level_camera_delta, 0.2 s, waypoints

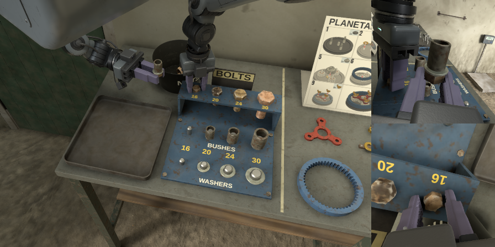R 38 685 695, 0 100 -1, -97 0 -23, 33. L -78 615 668, 89 0 -45, -45 0 -89, 23. Base. Camera 804, 1 78 62, 100 -1 0

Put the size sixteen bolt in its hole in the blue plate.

R500500500500500500502 L500500500500500500477 B500500500
